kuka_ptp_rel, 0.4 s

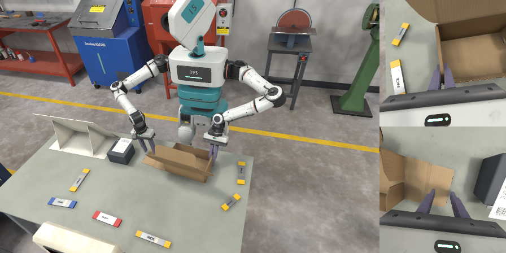R joints 67 46 -78 99 -102 84 52, 460 -205 834, -2 10 -99, -3 -99 -10, 50. L joints 94 45 -124 125 -142 61 94, 464 178 835, 51 -5 -86, -9 -100 0, 9. Torso joints 369. Base. Camera 1276 380 1869, -70 -27 -67, -30 95 -7

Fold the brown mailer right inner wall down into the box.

R: PTP_REL {A1 -1.35, A2 -2.27, A3 -0.89, A4 -2.27, A5 -1.23, A6 -1.35, A7 -0.49}
L: PTP_REL {A1 -0.02, A2 -0.02, A3 -0.01, A4 -0.18, A5 0.10, A6 -0.16, A7 -0.12}
L: GRIP(0.0)
